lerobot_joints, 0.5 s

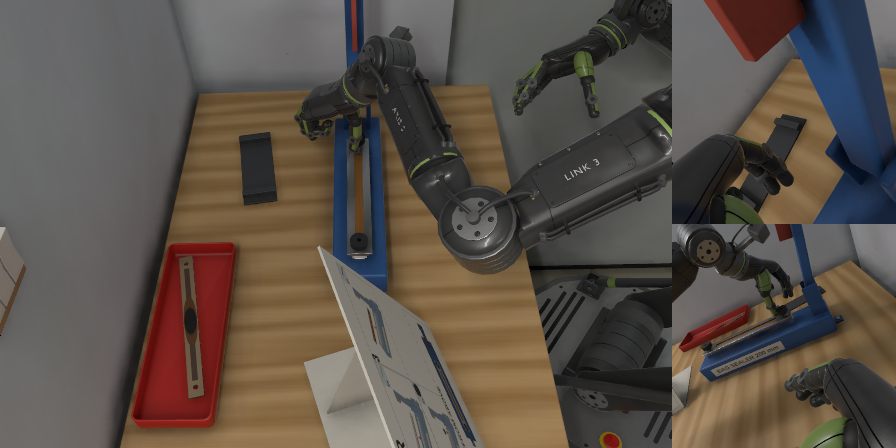R joints 1 15 -33 135 43 -68 53, 275 79 133, -34 81 -48, 94 34 -10, 96, tips 15 -12 123, 21 106 124, 4 106 125, -13 107 122, -28 104 102. L joints 48 50 -46 97 38 -76 48, 561 316 91, 0 0 -100, -97 -22 0, 60, tips 10 -7 124, 24 -81 125, 7 -82 125, -10 -40 66, -21 -39 59. Torso joints 434. Base. Camera 26 915 839, 42 -47 -78, -78 -63 -5
{"right_j1.pos": 1.4, "right_j2.pos": 15.0, "right_j3.pos": -33.3, "right_j4.pos": 135.0, "right_j5.pos": 43.0, "right_j6.pos": -67.8, "right_j7.pos": 53.5, "right_grip.pos": 100, "right_thumb_x.pos": 15.0, "right_thumb_y.pos": -12.0, "right_thumb_z.pos": 123.1, "right_index_x.pos": 21.1, "right_index_y.pos": 105.7, "right_index_z.pos": 124.2, "right_middle_x.pos": 4.0, "right_middle_y.pos": 106.3, "right_middle_z.pos": 125.3, "right_ring_x.pos": -12.5, "right_ring_y.pos": 106.7, "right_ring_z.pos": 121.6, "right_little_x.pos": -28.1, "right_little_y.pos": 104.4, "right_little_z.pos": 102.2, "left_j1.pos": 47.6, "left_j2.pos": 50.1, "left_j3.pos": -45.9, "left_j4.pos": 97.3, "left_j5.pos": 38.0, "left_j6.pos": -76.0, "left_j7.pos": 47.9, "left_grip.pos": 62, "left_thumb_x.pos": 10.2, "left_thumb_y.pos": -6.9, "left_thumb_z.pos": 124.1, "left_index_x.pos": 23.7, "left_index_y.pos": -81.2, "left_index_z.pos": 125.3, "left_middle_x.pos": 6.7, "left_middle_y.pos": -82.0, "left_middle_z.pos": 124.9, "left_ring_x.pos": -9.6, "left_ring_y.pos": -39.9, "left_ring_z.pos": 65.8, "left_little_x.pos": -21.1, "left_little_y.pos": -38.9, "left_little_z.pos": 59.2, "t1.pos": 433.8, "forward.pos": 0.0, "left.pos": 0.0, "turn_left.pos": 0.0}

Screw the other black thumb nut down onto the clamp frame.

{"right_j1.pos": 1.4, "right_j2.pos": 15.1, "right_j3.pos": -33.1, "right_j4.pos": 135.4, "right_j5.pos": 43.1, "right_j6.pos": -68.0, "right_j7.pos": 53.6, "right_grip.pos": 100, "right_thumb_x.pos": 14.9, "right_thumb_y.pos": -12.0, "right_thumb_z.pos": 123.1, "right_index_x.pos": 21.1, "right_index_y.pos": 105.6, "right_index_z.pos": 124.3, "right_middle_x.pos": 3.9, "right_middle_y.pos": 106.3, "right_middle_z.pos": 125.3, "right_ring_x.pos": -12.6, "right_ring_y.pos": 106.7, "right_ring_z.pos": 121.6, "right_little_x.pos": -28.2, "right_little_y.pos": 104.3, "right_little_z.pos": 102.2, "left_j1.pos": 49.3, "left_j2.pos": 48.0, "left_j3.pos": -48.0, "left_j4.pos": 98.5, "left_j5.pos": 36.4, "left_j6.pos": -78.1, "left_j7.pos": 50.7, "left_grip.pos": 51, "left_thumb_x.pos": 21.1, "left_thumb_y.pos": -16.8, "left_thumb_z.pos": 123.8, "left_index_x.pos": 23.8, "left_index_y.pos": -81.6, "left_index_z.pos": 125.8, "left_middle_x.pos": 6.6, "left_middle_y.pos": -82.4, "left_middle_z.pos": 125.5, "left_ring_x.pos": -9.6, "left_ring_y.pos": -39.9, "left_ring_z.pos": 65.7, "left_little_x.pos": -20.9, "left_little_y.pos": -38.8, "left_little_z.pos": 59.2, "t1.pos": 432.3, "forward.pos": 0.3, "left.pos": 0.1, "turn_left.pos": -0.1}
